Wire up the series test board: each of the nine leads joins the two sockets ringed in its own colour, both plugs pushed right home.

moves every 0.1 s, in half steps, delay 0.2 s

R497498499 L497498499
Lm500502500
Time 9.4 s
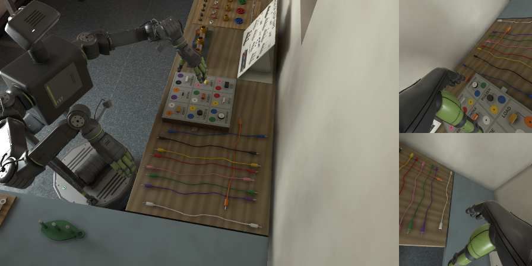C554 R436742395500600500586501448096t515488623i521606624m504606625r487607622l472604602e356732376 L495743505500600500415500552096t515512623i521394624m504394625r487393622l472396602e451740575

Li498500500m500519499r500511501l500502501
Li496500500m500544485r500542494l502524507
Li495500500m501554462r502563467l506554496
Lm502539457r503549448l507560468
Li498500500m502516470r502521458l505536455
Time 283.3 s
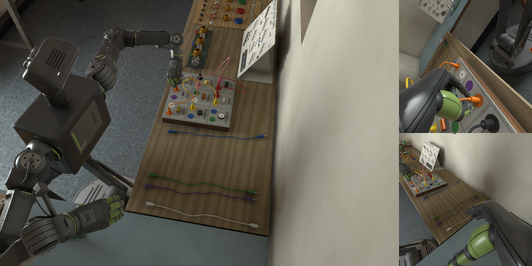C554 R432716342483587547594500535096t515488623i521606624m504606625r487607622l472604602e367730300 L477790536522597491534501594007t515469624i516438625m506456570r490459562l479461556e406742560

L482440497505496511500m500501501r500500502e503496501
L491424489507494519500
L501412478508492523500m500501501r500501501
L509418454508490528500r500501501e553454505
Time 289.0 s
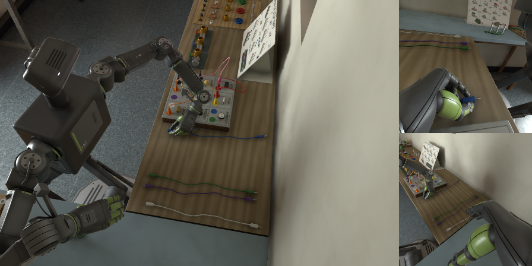C554 R432716342483586547594500535096t515488623i521606624m504606625r487607622l472604602e367730300 L474805476430571501501501600001t516465624i516442626m507456570r490460562l479461556e461735539

hold
hold
hold
L498482501498500494500
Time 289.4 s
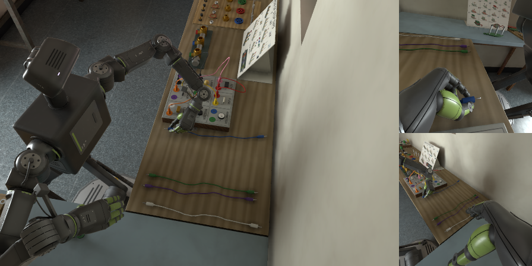C554 R432716342483586547594500535096t515488623i521606624m504606625r487607622l472604602e367730300 L474802476430571501501501600002t515466624i516442625m507456566r490459559l479460554e460734540

L499466503499500484500t501492498i500507498r500499500
L499460503500498474500i501507498m500499499r499499499l500499499
L498458504499498468500
L500460507498500463500m500499498r500499498l500499499
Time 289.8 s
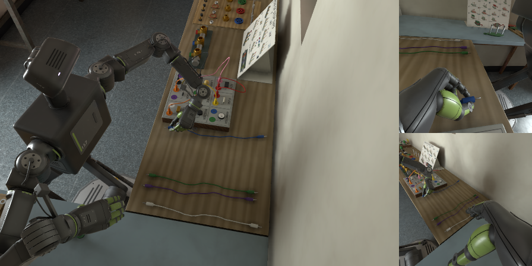C554 R432717342482586547594500535096t515488623i521606624m504606625r487607622l472604602e367730300 L474798476434575500501501600002t516466624i516442625m507456566r490459559l479460554e458733543

L504462510498500463500
L507466512498498463500
L510468512500498462500
L512472516500500462500
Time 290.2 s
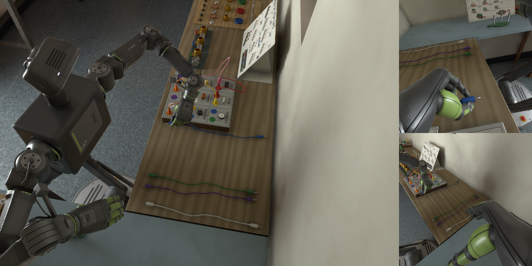C554 R432716342483586547594500535096t515488623i521606624m504606625r487607622l472604602e367730300 L476791477456590499501501600002t516465624i516441625m507455564r490458557l478458552e448729550

L515474516498500463500
L516476518498500463500
L517478520498500463500
L517480520498498463500e450508515
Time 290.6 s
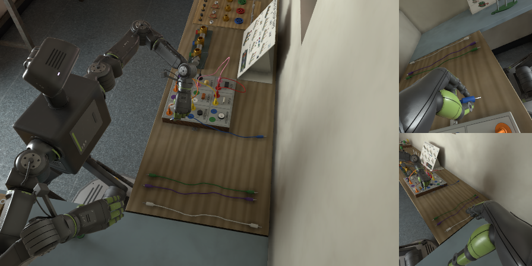C554 R432716342483586547594500535096t515488623i521606624m504606625r487607622l472604602e367730300 L480785480483599499500501600002t516465624i516441625m507455564r490458557l478458552e438727555

L517482520500498462500t502493498l500500499e449510513
L517484520500500462500e451510512
L520488520498500463500e453508511
L520496520498500463500e453510508
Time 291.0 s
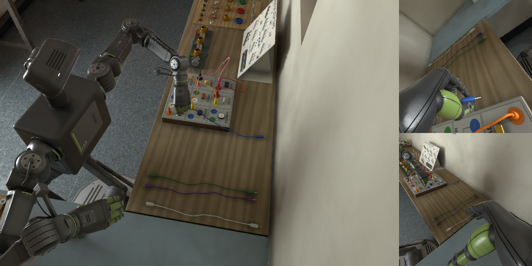C554 R432717342483587547594500535096t515488623i521606624m504606625r487607622l472604602e368730300 L485781485512599499499502600002t516465624i516441625m507455564r490458557l478458552e427729559

L520502520500500462500
L519512519500500462500
L516524518498498463500
L511530514498498463500
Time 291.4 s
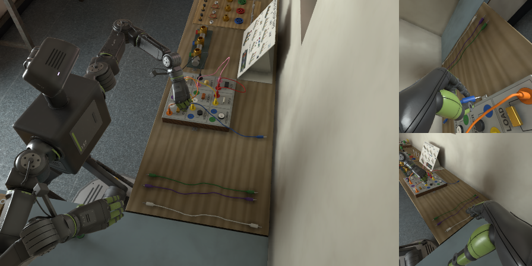C554 R432716342483586547594500535096t515488623i521606624m504606625r487607622l472604602e367730300 L490779489540592498500502600002t517465624i516441625m507455564r490458557l478458551e417730561

L506532510498500463500
L500528504500500469500t499492498i501508498
L499522503499500477500
L501512502499500487500
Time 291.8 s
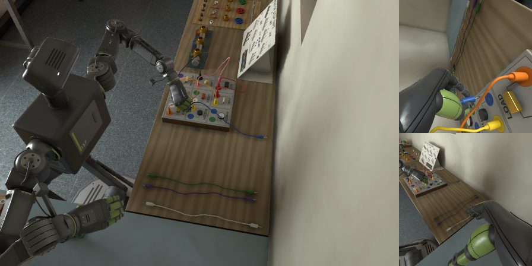C554 R431716342483587547594500535096t515488623i521606624m504606625r487607622l472604602e367730300 L494785492564577498500503600002t517465624i516441625m507455564r490458557l478458551e408731561

L500502500500500496500i501509497
L500500500
hold
hold
